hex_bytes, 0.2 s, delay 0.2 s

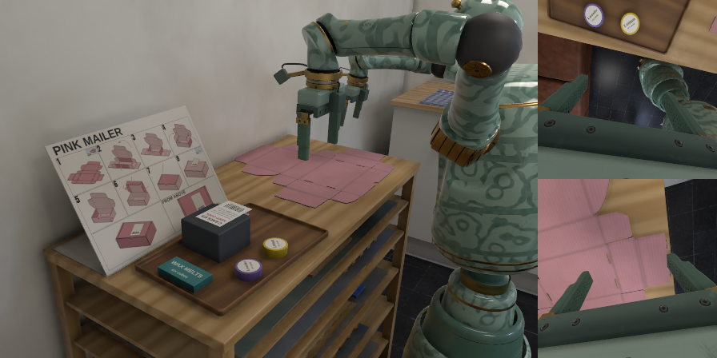R 283 464 1620, -12 99 8, 57 0 82, 110. L 106 322 924, 0 100 1, 57 0 82, 110. Base. Camera 606, 1 39 92, 100 -2 0

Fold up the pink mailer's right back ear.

7FA80880580080080000082682586F75A8488D6000800800800
